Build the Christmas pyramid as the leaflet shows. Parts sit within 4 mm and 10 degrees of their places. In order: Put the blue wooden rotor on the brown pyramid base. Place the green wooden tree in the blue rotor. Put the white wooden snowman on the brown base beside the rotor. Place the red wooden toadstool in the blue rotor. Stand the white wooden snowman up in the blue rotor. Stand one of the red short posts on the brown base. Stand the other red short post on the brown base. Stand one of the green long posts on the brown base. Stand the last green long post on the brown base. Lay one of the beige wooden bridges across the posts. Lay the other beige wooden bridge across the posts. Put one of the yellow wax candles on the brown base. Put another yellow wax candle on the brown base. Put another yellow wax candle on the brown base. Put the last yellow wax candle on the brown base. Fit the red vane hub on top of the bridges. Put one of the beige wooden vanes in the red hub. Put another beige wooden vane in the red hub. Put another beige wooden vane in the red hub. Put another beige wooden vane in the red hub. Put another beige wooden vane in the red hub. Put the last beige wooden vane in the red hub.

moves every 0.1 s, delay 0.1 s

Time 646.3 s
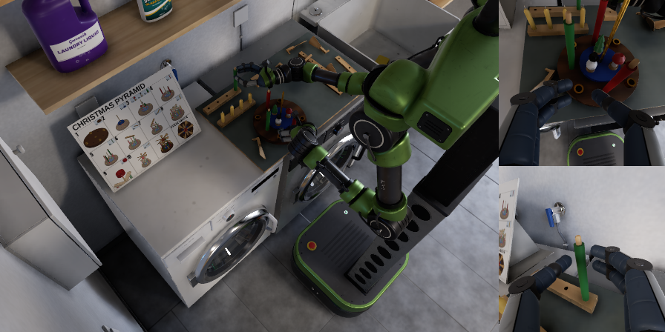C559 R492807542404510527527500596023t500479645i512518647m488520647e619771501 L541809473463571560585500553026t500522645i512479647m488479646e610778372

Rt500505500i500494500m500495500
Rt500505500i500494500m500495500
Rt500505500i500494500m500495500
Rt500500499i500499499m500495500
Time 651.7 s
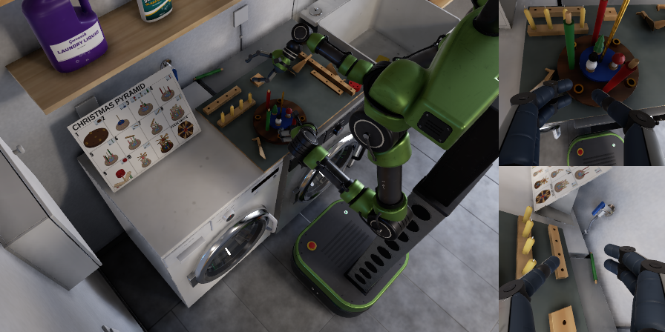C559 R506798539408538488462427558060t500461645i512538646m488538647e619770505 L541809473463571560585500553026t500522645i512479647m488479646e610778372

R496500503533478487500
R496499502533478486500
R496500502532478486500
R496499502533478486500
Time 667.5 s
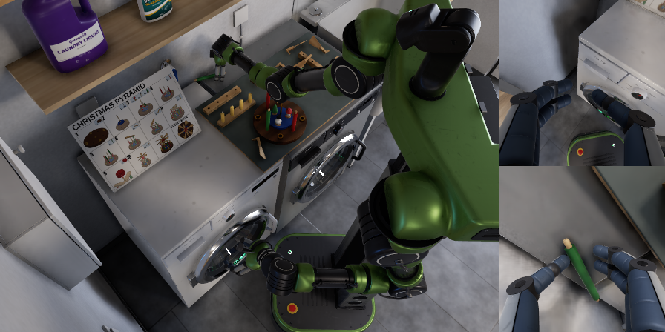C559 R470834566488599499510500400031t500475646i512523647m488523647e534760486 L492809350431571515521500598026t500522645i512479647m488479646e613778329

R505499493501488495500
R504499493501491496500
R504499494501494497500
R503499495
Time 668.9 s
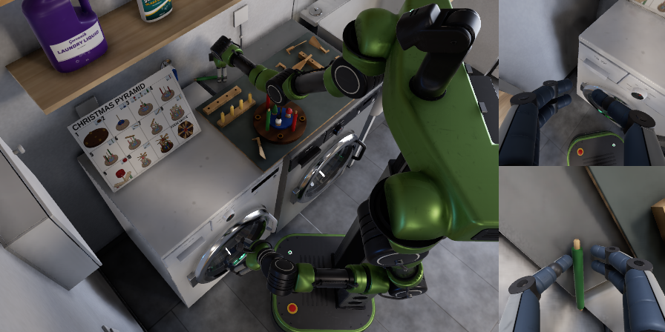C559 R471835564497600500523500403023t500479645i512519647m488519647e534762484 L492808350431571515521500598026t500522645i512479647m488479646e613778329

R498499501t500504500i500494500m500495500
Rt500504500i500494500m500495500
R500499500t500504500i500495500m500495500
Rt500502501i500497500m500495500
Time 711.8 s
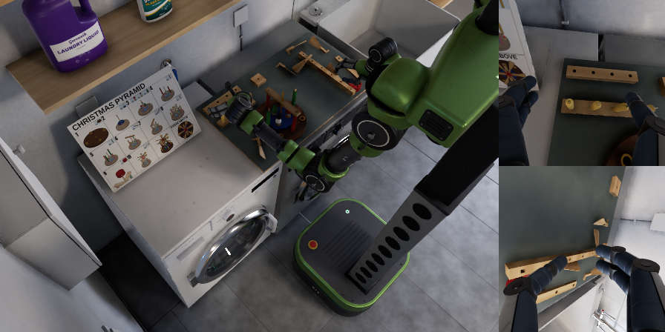C559 R599806544439567542436427523038t500471646i512527647m488526647e674784462 L481809503451571551572500569120t500569646i512432647m488432646e564783412

R529512534508469474500
R527512534506469473500
R526511533504470471500
R525511533502471470500
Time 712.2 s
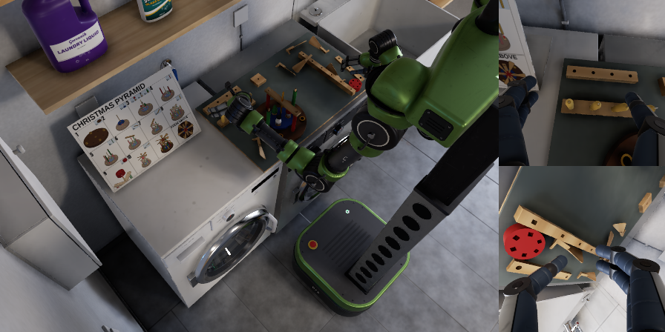C559 R608811554446579529417446491038t500471646i512527647m488526647e668786468 L481809503451571551572500569120t500569646i512432647m488432646e564783412

R524511532499472469500
R522512531496474468500
R520511529493475468500
R518511526491476469500
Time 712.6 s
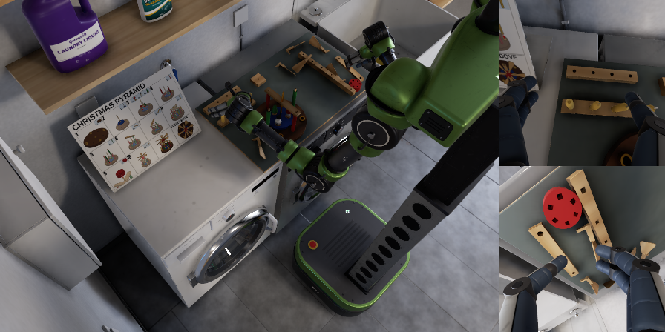C559 R616815566470594515411477461038t500471646i512527647m488526647e659785482 L481809503451571551572500569120t500569646i512432647m488432646e564783412

R513509520491480473500
R509509513492484478500
R505512506494490486500
R503514502
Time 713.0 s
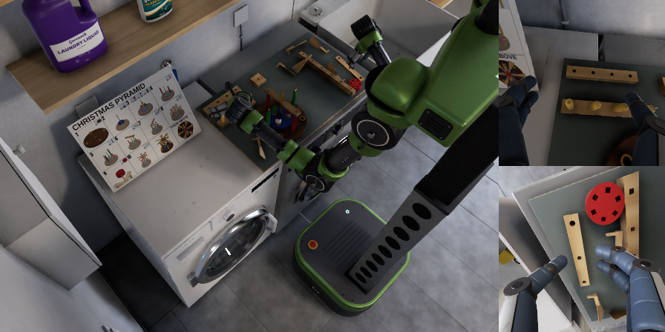C559 R620818571493600503416496445038t500471646i512527647m488526647e654784490 L481809504451571551572500569120t500569646i512432647m488432646e564783412

R501512500
R501507500500499499500
hold
hold
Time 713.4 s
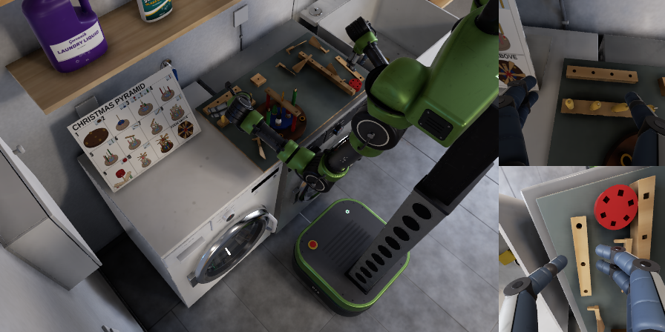C559 R621822572500600500419500442038t500471646i512527647m488526647e653784491 L481809503451571551572500569120t500569646i512432647m488432646e564783412

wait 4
R500500499
hold
hold
R500499499
hold
hold
R501506500
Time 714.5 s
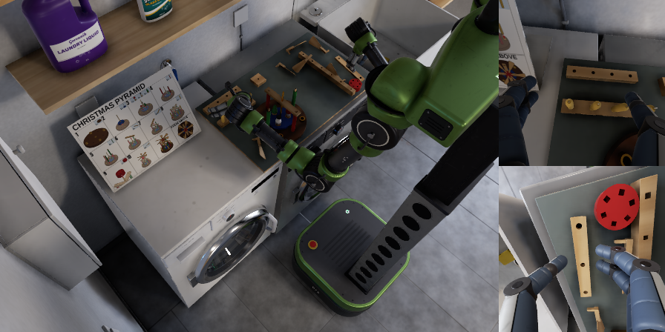C559 R621823572500600500419500441038t500471646i512527647m488526647e653784491 L481809503451571551572500569120t500569646i512432647m488432646e564783412

R501513500
R502520500500501500500
R501523500
R501523500
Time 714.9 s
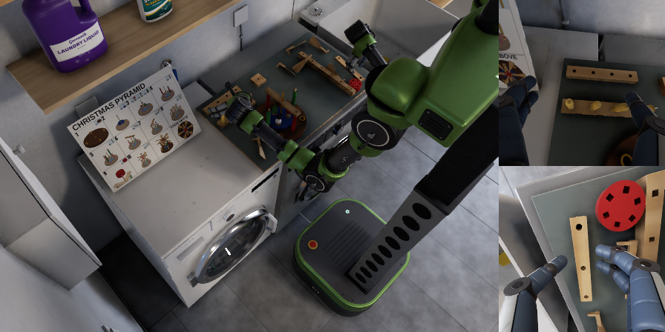C559 R621827572500600500419500442038t500471646i512527647m488526647e653784491 L481809503451571551572500569120t500569646i512432647m488432646e564783412

R501520500
R501514499
hold
hold
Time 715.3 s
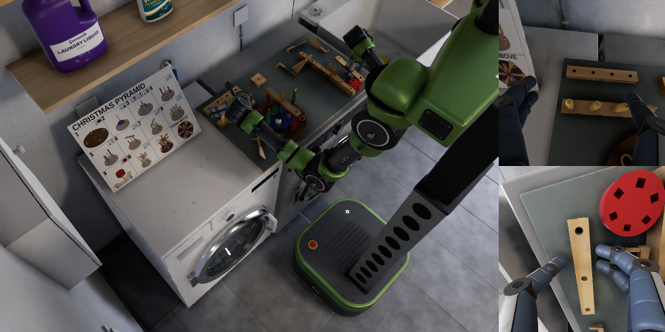C559 R621832572500600500418500442038t500472646i512527647m488526647e654784490 L481809503451571551572500569120t500569646i512432647m488432646e564783412

hold
Rm500501500
Rt500501500
hold
Rt500505500i500496500m500496500
Rt500512500i500488500m500488500
hold
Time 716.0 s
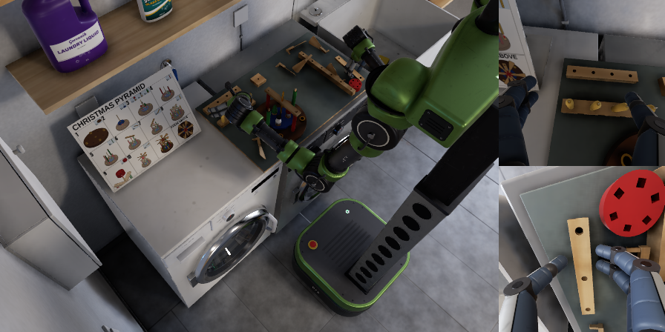C559 R621832572500600500418500442037t500472646i512527647m488525647e654784490 L481809503451571551572500569120t500569646i512432647m488432646e564783412

Rt500514499i500488500m500489500
Rt500508499i500495500m500495500
Rt500504499m500499500
Rt500509496i500497498m500496498
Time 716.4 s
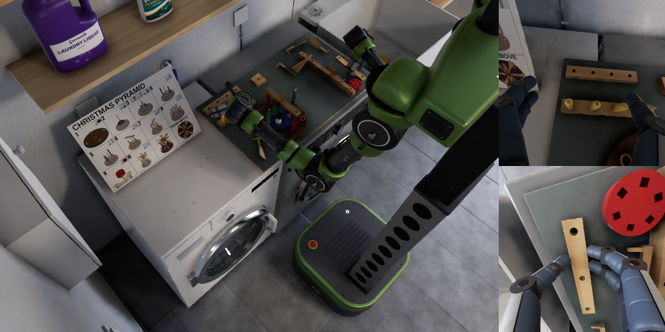C559 R622832573501600501418501442022t500476647i512515647m488516647e654784490 L481808503451571551572500569120t500569646i512432647m488432646e564783413

Rt500516494i500493496m500492496
Rt500520493i500490496m500489496
Rt500518494i500490496m500489496
Rt500517494
hold
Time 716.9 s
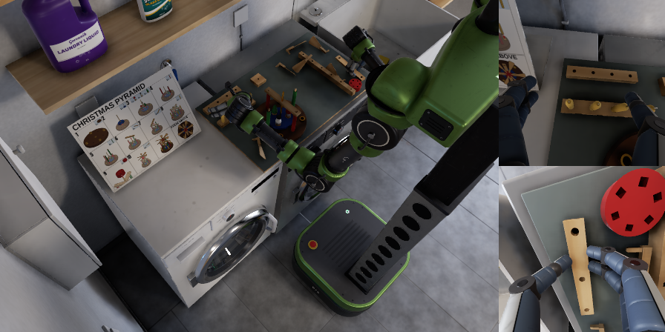C559 R621832573500600501418501442019t500479645i512514646m488515646e654784490 L481809503451571551572500569120t500569646i512432647m488432646e564783412

hold
R499492498499499501500
R498482497499497501500
R490469494498491501500
R479460488497485502500
R464457479495477503500
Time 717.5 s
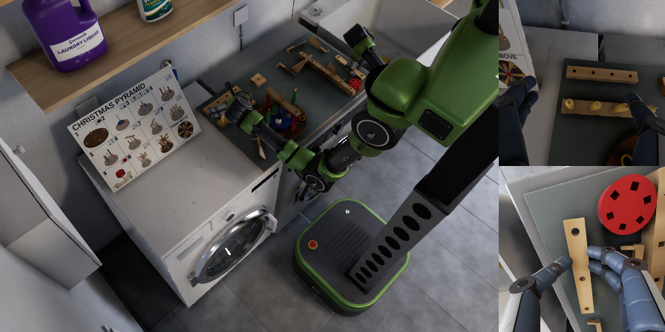C559 R620829572500600500420500440019t500479645i512515646m488515646e653784490 L481809503451571551572500569120t500569646i512432647m488432646e564783412

R452457471494471505500
R444459463493468507500
R441460459493466508500
R441461455494465508500
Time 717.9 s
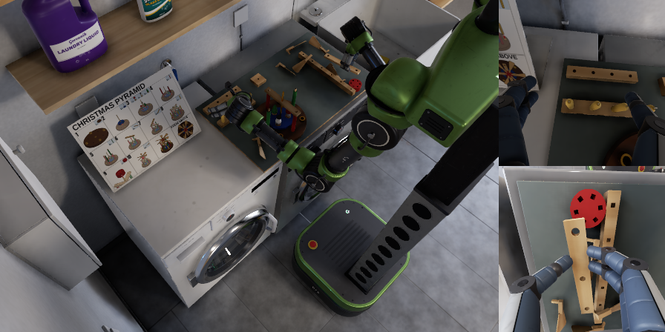C559 R605814563496600493442492419019t500479645i512515646m488515646e650783490 L481809503451571551572500569120t500569646i512432647m488432646e564783412

R442461453496464508500t500515495i500489496m500488495
R443462451498464508500
R443461450499463507500
R444462449501463506500
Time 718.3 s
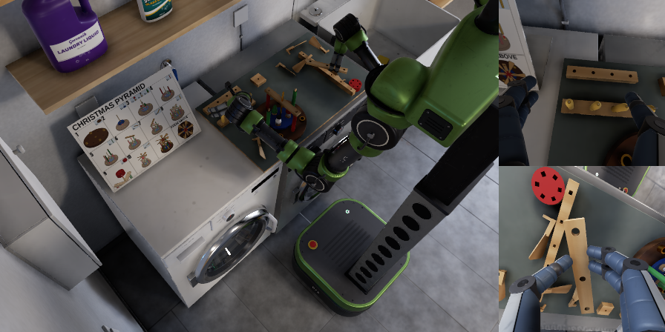C559 R590804551493599487472485405019t500479645i512515646m488515646e647783489 L481809503451571551572500569120t500569646i512432647m488432646e564783412

R444462448503462505500
R444463447505462504500
R443463447507462503500
R443465446508462502500
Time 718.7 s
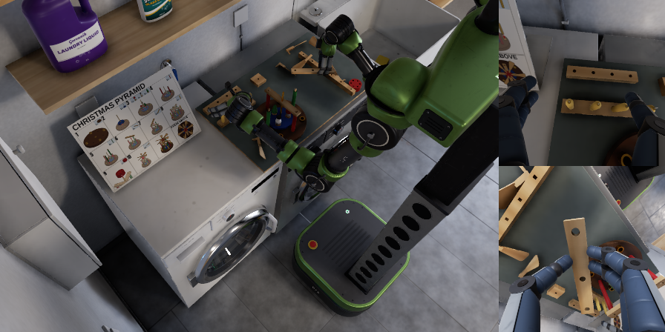C559 R572793535493599486512487402019t500479645i512515646m488515646e641782488 L481809503451571551572500569120t500569646i512432647m488432646e564783412

R442467447509462500500
R443472449509464499500
R446477453508467498500
R455485462507475498500
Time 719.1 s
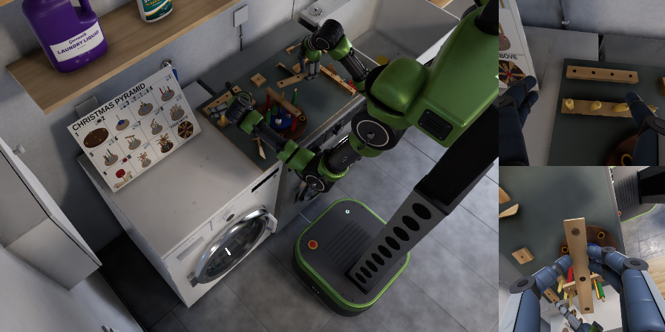C559 R555783519497600494550496413019t500479645i512515646m488515646e630779485 L481809503451571551572500569120t500569646i512432647m488432646e564783412

R466492471505482499500
R480503482
R491511491
R498512497
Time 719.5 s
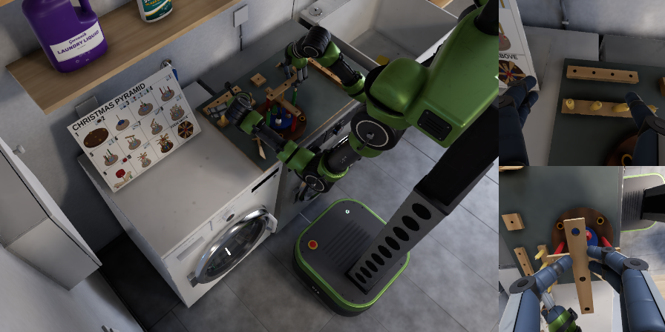C559 R543780509500600500569500427019t500479645i512515646m488515646e622776482 L480809503451571551572500569120t500569646i512432647m488432646e564783412

hold
Rm500487494
hold
hold
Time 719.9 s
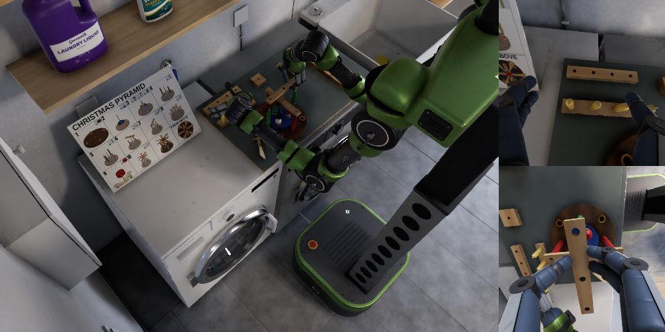C559 R542783508500600500570500428019t500479645i512515646m488515646e624776482 L481809503451571551572500569120t500569646i512432647m488432646e564783412

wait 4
R502499500
hold
hold
R502500500
R502501499500501500500
R503502498
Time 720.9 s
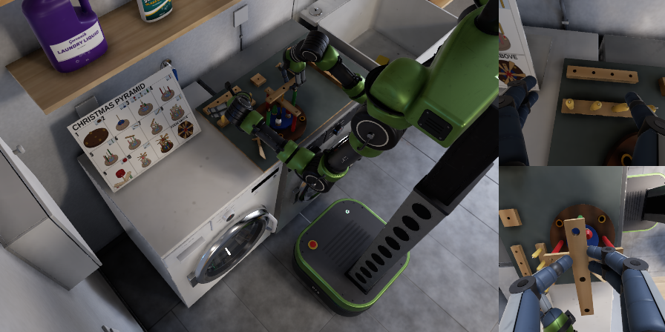C559 R542783508500600500569500428019t500479645i512515646m488515646e624776482 L481809503451571551572500569120t500569646i512432647m488432646e564783412

R502504498501501501500
R502506499
R502507499
R502507500
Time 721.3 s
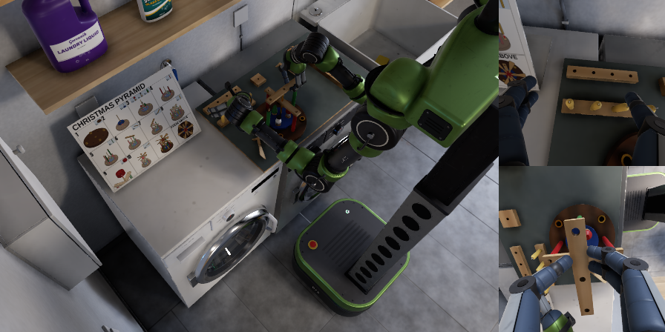C559 R542784508499600500569501427019t500479645i512515646m488515646e625777481 L481809503451571551572500569120t500569646i512432647m488432646e564783412

R501507500
R501507500t500514496
R501507500
R501507500
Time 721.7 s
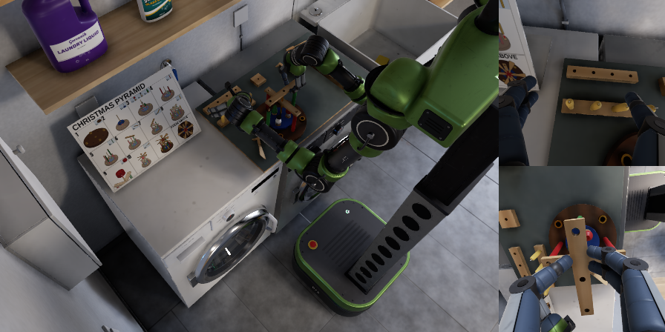C559 R542786508499600501569501427019t500479645i512514646m488515646e626778481 L481809503451571551572500569120t500569646i512432647m488432646e564783412

R502507500
R502507500
R502507500
R501507499
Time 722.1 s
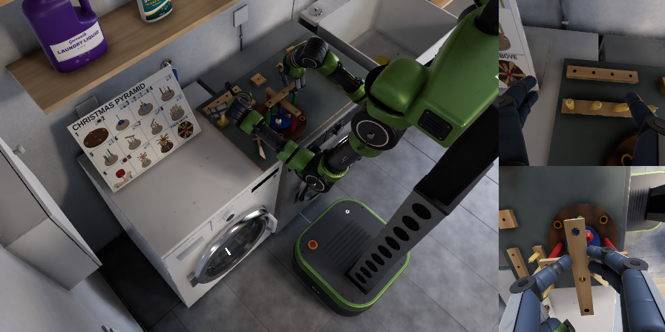C559 R542789508499600501569501427019t500479646i512514646m488515646e627778481 L481809503451571551572500569120t500569646i512432647m488432646e564783412

R501507499
R501507499
R501507500
R501507500
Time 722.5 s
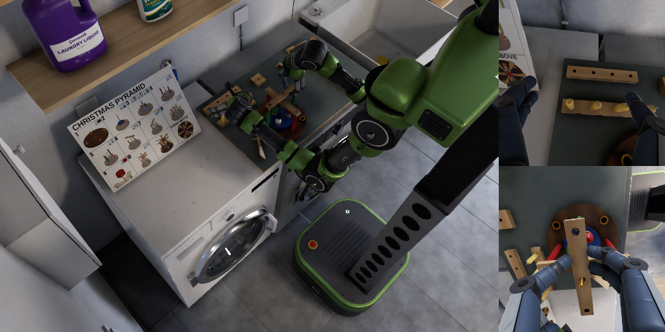C559 R542791508499600501569501427019t500479646i512514646m488515646e628779481 L481809503451571551572500569120t500569646i512432647m488432646e564783412

R502508500
R502508500
R502508500
R501507500
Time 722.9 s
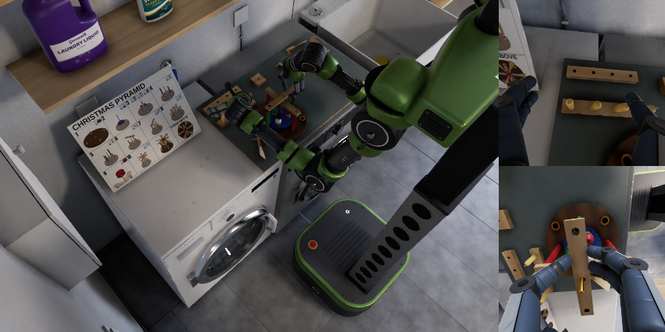C559 R542794508499600501569501427019t500479646i512514646m488515646e630779481 L481809503451571551572500569120t500569646i512432647m488432646e564783412

R501507500
R501507500
R501507500
R501505499
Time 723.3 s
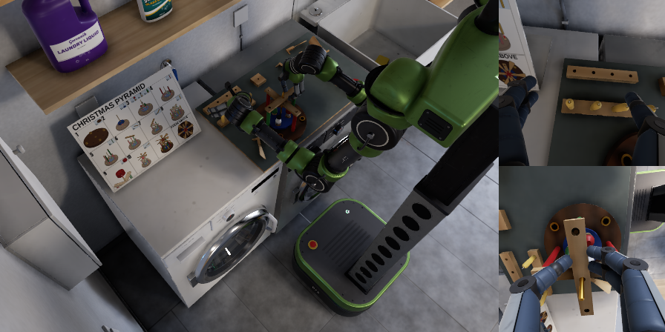C559 R542796508499600501569501427019t500479646i512514646m488515646e631780480 L481809503451571551572500569120t500569646i512432647m488432646e564783412

hold
hold
hold
hold
hold
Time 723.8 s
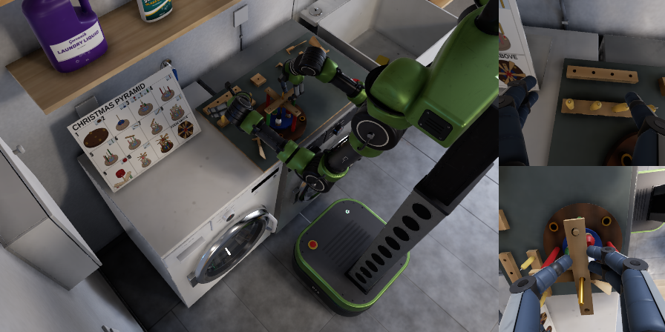C559 R542797507499600501569501427019t500479646i512514646m488515646e631780480 L481809503451571551572500569120t500569646i512432647m488432646e564783412

Rt500507498i500494498m500493498 L495496494
R502499500t500501500i500500501m500500501 L488493488
Rt500499500i500502500m500502500 L479489479
Rt500497500i500503500m500503500 L474487474
R501500500t500496499i500504499m500504499 L474487475
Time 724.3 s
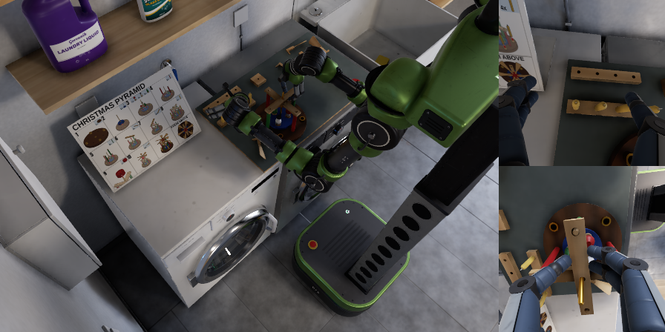C559 R542797508499600501569501427021t500477646i512516647m488516646e631780480 L478807501451571551572500569120t500569646i512432647m488432646e563782412

R501498500t500492500i500510500m500509500 L479488479
R501491500t500495500m500509501 L487492486
R501482500t500498500i500508501
R501472500500501500500
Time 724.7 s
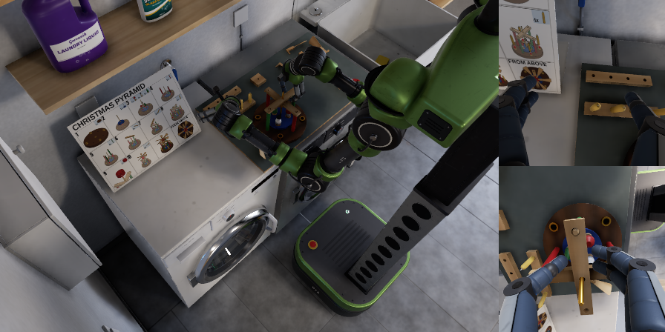C559 R542796508499600501569501427037t500471646i512524646m488524646e631780480 L470804493452571551572500569120t500569646i512432647m488432646e559781412

R500465500m500502500
R493463503500505500500
R483466508499509500500
R466476518499515500500
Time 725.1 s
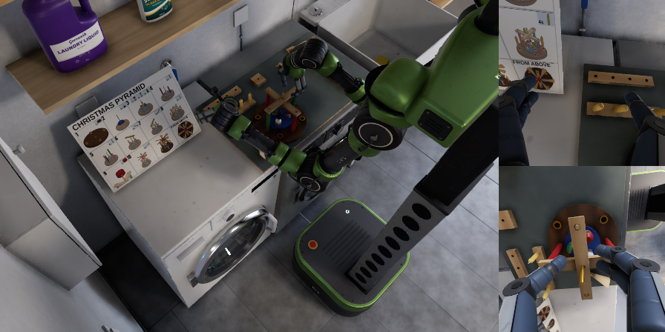C559 R542788508499600501568501426039t500471645i512527647m488527647e626778481 L470804493451571551572500569120t500569646i512432647m488432646e559781412

R451490527499519499500
R441507534500522499500
R438522538500524500500
R439536536500524500500
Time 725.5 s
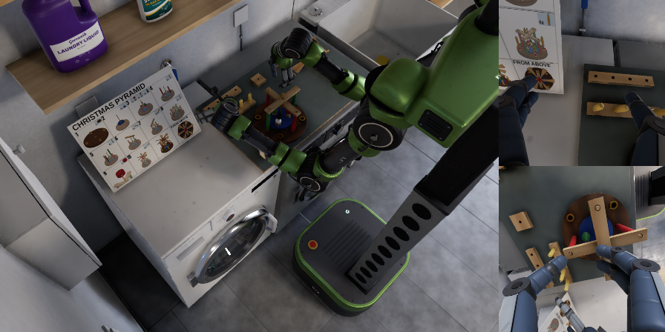C559 R526784515500600500551499414039t500471645i512527647m488527647e608767486 L470804493451571551572500569120t500569646i512432647m488432646e559781412

R444546533501523501500
R453553524501519501500
R464555517501515501500
R478549509
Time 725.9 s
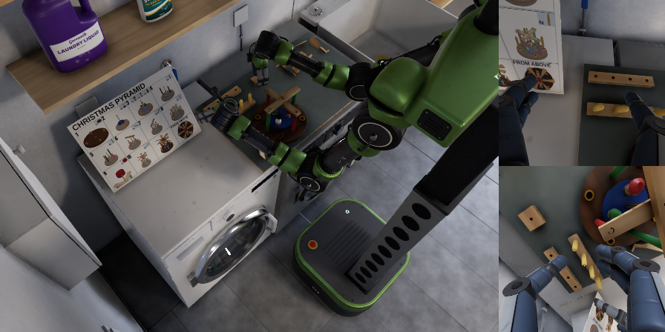C559 R510796524501600499532499405039t500471645i512527647m488527647e598758489 L470804493451571551572500569120t500569646i512432647m488432646e559781412

R489539504
R497525501
hold
hold
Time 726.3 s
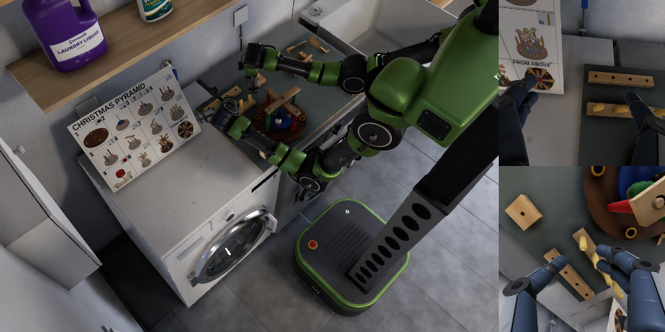C559 R504809527501600500524500403039t500471645i512527647m488527647e593751490 L470804493451571551572500569120t500569646i512432647m488432646e559781412

L501499500
hold
hold
R503505500t500504500i500496500m500496500
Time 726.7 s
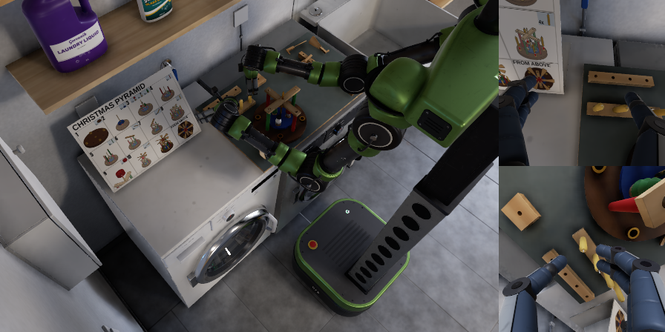C559 R504810526500600500524500403039t500471645i512527647m488527647e593752490 L470804493451571551572500569120t500569646i512432647m488432646e559781412

R503512501t500505500i500495500m500495500
R503520501t500505500i500495500m500495500
R503525501t500505500i500495500m500495500
R502523500t500505500i500495500m500495500
